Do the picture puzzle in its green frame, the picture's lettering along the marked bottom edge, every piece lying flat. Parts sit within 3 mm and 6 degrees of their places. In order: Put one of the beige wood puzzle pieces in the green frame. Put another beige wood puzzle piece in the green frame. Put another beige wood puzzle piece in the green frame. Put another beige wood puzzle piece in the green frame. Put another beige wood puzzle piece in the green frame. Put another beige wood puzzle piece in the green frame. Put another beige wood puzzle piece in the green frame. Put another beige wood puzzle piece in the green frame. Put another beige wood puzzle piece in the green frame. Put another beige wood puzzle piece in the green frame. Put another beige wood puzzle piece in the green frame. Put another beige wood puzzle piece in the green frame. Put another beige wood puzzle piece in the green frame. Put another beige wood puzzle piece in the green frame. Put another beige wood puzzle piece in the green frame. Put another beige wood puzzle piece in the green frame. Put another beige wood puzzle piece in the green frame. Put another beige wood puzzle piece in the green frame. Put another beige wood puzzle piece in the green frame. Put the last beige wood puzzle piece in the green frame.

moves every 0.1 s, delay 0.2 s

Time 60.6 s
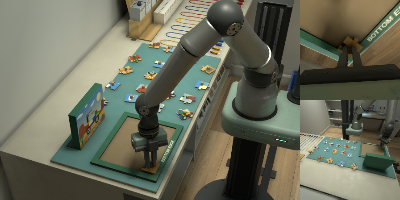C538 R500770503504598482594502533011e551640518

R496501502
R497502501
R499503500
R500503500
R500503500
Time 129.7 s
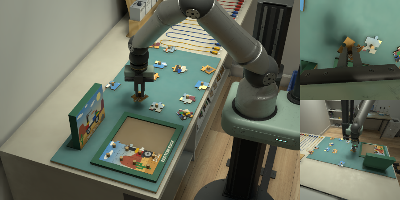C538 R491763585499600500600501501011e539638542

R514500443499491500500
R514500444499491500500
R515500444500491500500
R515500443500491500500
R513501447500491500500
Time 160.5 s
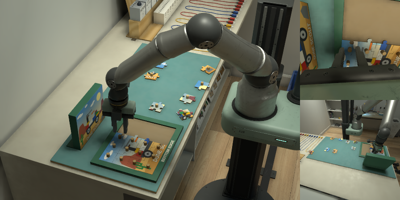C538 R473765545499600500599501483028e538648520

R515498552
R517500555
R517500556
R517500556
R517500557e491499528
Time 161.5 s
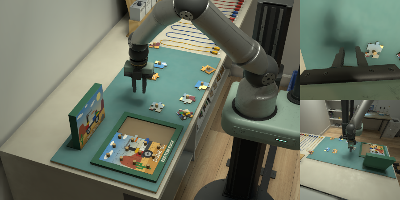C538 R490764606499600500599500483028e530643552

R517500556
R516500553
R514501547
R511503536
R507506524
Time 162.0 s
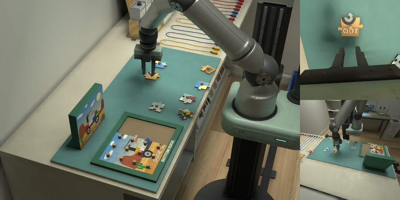C538 R499764636500600500599500483028e527647572

R503508512
R501511504
R500509501
hold
R500501500
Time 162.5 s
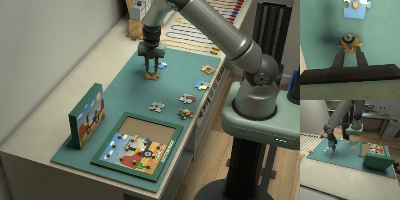C538 R501768642500600500599500483028e525651578

R500501499500499500500
hold
hold
R500505500
R500511500
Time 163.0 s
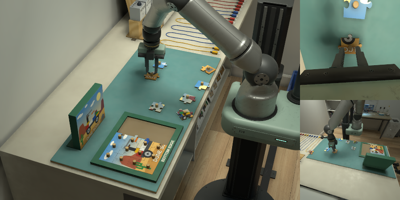C538 R501769642500600500599500484028e525651578

R500511500
R500508500
R500504500
hold
R500500500
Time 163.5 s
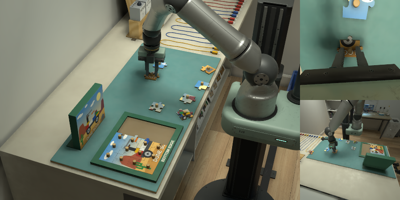C538 R501773642500600500599500484028e523653580

hold
R500500500500500500472
hold
hold
hold
R500499500
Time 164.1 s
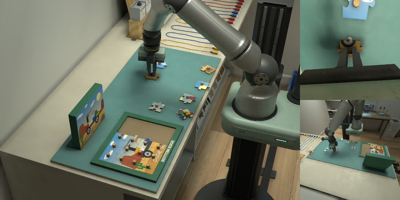C538 R501773642500600500599500484011e523653580

R500493500
R500486499
R501480494500498500500
R501479486500494500500
R502484473500489499500
R503490461500484499500
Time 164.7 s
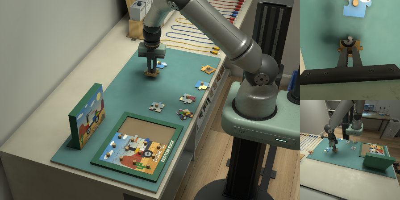C538 R501765639499600500599501488011e527648575

R505495451500480500500
R506499445500478500500
R505500442500477500500
R504500442500476500500
R505500443500476499500
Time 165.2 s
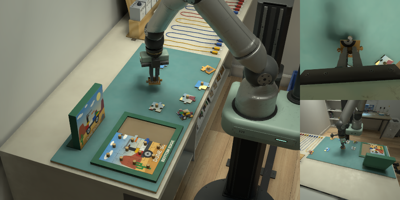C538 R504763612499600500596500526011e538636562

R505500443499477499500
R505500442499477500500
R506500442500477500500
R505500442500476500500
R505500442500476500500
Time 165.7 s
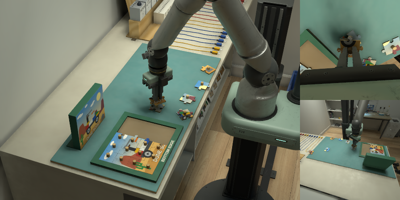C538 R508763579500600500575500567011e550629550

R505500443500477500500
R505500444499477500500
R504501449499479499500
R504503456500483499500
R503507469500488500500
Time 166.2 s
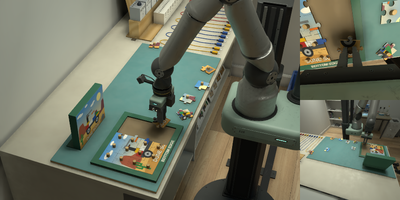C538 R511763548500600500538500592011e558627540

R502511482499492500500
R500513492
R500512498
R500507500
hold
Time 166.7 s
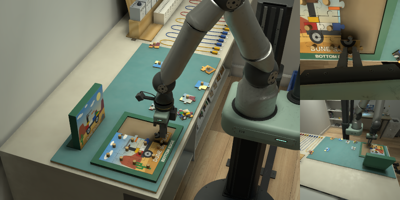C538 R512769539500600500526500597011e554630536

hold
R500500501
R500501501
R500503500
R500504500
R500504500
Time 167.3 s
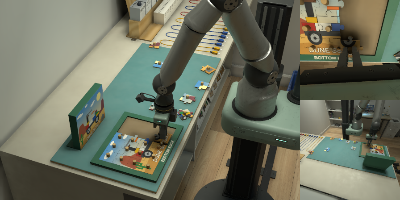C538 R512769539500600500526500597011e553631536

R500505500
R500505500
hold
hold
hold
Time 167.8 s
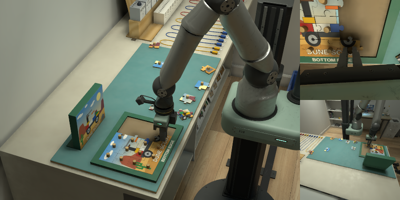C538 R512772539500600500526500597011e551632535

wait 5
R500500500500500500517
hold
hold
hold
R500496500
R500489500
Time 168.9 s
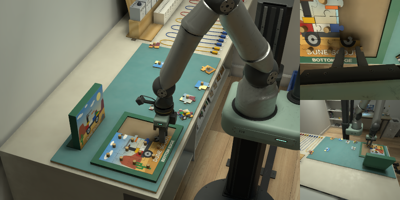C538 R512772539500600500526500597028e551632535

R502485503
R505485509500500499500
R512487519499500497500
R520491532498500495500
R526496543498500493500
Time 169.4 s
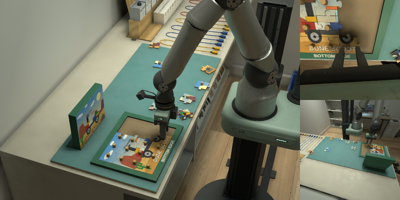C538 R513765542501600499526500597028e558627540

R530499550498500492500
R531500550498501492500
R529500546499501492500
R522502536499500494500
R514505524500500496500
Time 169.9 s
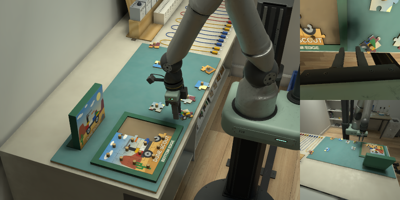C538 R528764567515599495527501596028e557625553

R508508513500500498500
R503511504
R501510501
hold
R500501500
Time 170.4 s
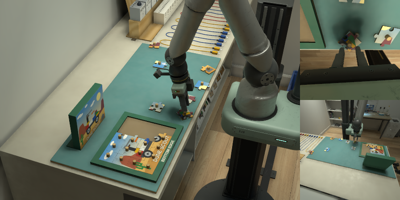C538 R534768576520598494527501596028e551628556

hold
hold
hold
R499505500
R499510499
R500511500
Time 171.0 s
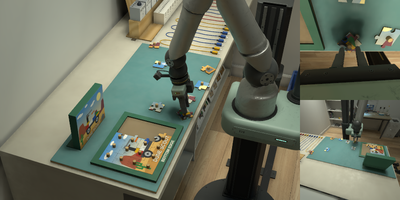C538 R534769576520598494527500596028e550629556

R500509500
hold
R500501500
hold
hold
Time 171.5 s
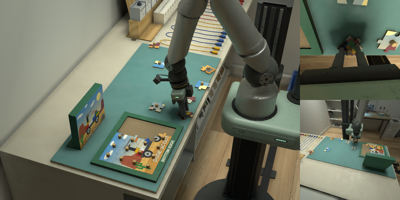C538 R534773576520598494527500596028e546631557

R500500500500500500472
hold
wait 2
R500499500
R500493500
R499486499
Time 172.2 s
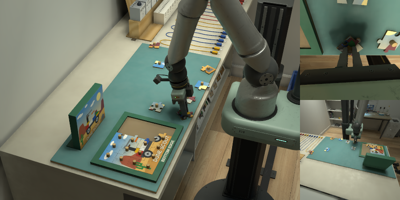C538 R534773576520598494527500596011e546631557

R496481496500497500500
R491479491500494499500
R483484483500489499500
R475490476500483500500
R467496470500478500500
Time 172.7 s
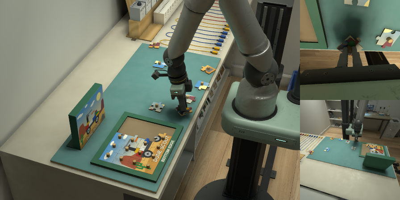C538 R531764573520598496520500598011e555626553

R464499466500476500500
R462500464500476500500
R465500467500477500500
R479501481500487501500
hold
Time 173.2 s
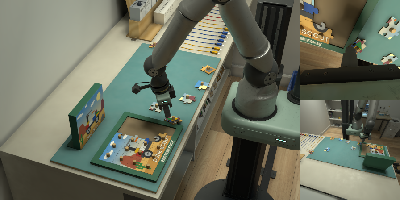C538 R512762555521598505477500597000e550631542

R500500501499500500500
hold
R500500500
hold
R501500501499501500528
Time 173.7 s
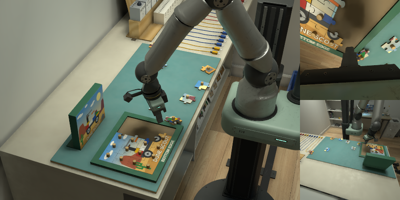C538 R509762552520598506470500595000e549631542

R504499505498504501500
R510498510495509503500
R517499518491516504500
R522499524489521505500
R524499525488523504500
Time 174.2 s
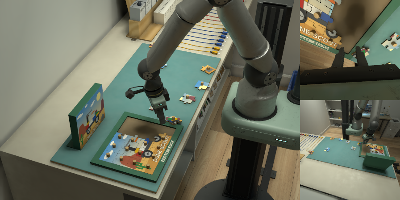C538 R512762555517598498480505598028e552628549

R521500522489521503500
R514501516492514502500
R508503508495508501500
R504508503
R501511501
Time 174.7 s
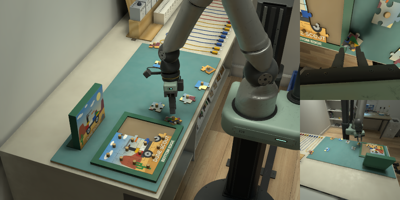C538 R522762567507597475514524596028e556625562

hold
hold
R500500500
hold
R500503499
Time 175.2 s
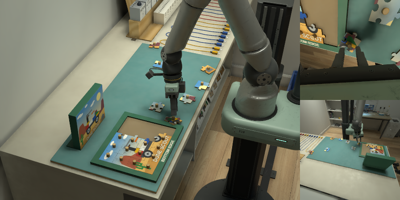C538 R523765567506596474515525596028e553627563

R499510497499500500500
R498515496
R498513497
R499508498
hold
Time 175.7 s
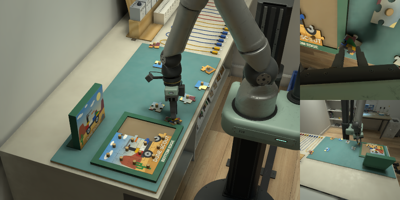C538 R522770566507596473515526595028e548630564

hold
hold
R500500500500500500472
hold
hold
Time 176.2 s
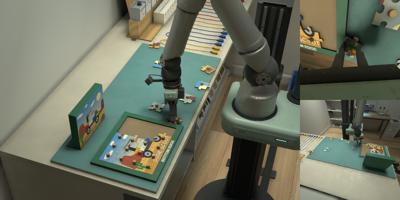C538 R522771566506596473515526596026e547630565

hold
R501496501
R502487503
R500482502
R495484495502498500500
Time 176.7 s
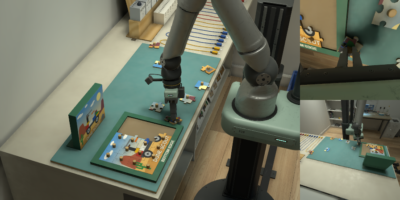C538 R522768566506596473515526595011e550629564

R488488487504494499500
R481493480506490499500
R475497475508487499500
R471499471510484499500
R469500470511483499500
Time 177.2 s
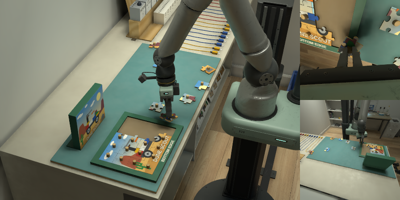C538 R515763558511598483501517599011e553627554

R471502472510485499500
R477505477507487499500
R485509485504491499500
R491512492503496499500
R496513497
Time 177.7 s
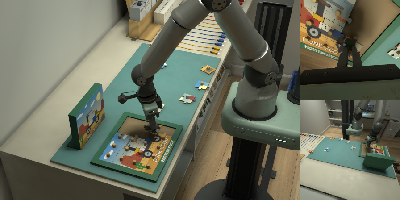C538 R501765544515599503476501597011e546634539

R499511499500499500500
R500505501
hold
hold
hold
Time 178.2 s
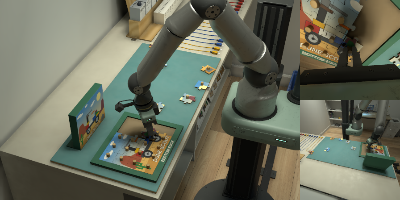C538 R500769544515599504474500597011e542637537

hold
R501501499
R501502499
R500503500
R500503500
R500503500
R500503500
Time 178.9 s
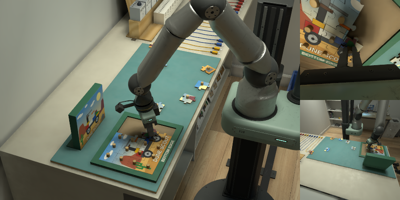C538 R500770544515599504474500597011e542637537

R500504500
R500503500
R500502500
hold
hold
R500500500
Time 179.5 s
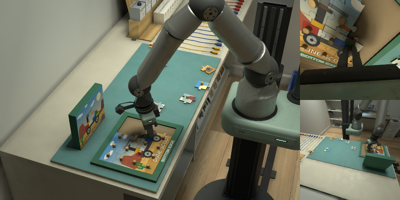C538 R500772543515599504474500597011e541638537

hold
hold
hold
R500500500500500500517
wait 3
R500499500
R500493500
R500487502500501500500
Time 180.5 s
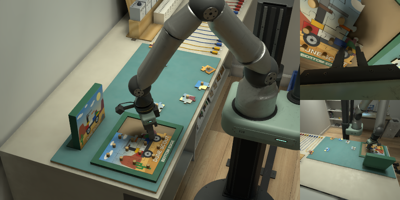C538 R500771543515599504474500597028e541638537

R501484508500504501500
R503485517500507502500
R505490532499513503500
R506495546499519504500
R508498557500523505500
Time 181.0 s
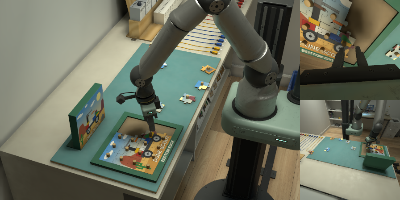C538 R501764552513599502486500599028e546633542

R509499561501525506500
R508500558501524506500
R508502550501520505500
R506505534502514504500
R503507520502508502500
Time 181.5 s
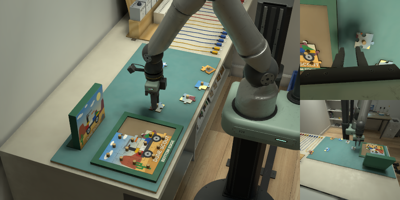C538 R505764583502600499529501596028e547630556

R501510508
R500511503500501500500
R500507500
hold
hold
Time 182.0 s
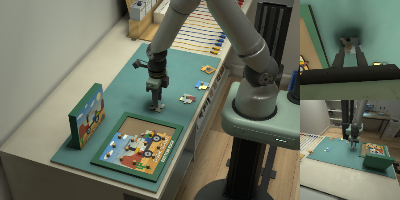C538 R506769588500600500537500593028e543633559

R500501500
R499505500
R499510500
R499511500
R500509499
hold
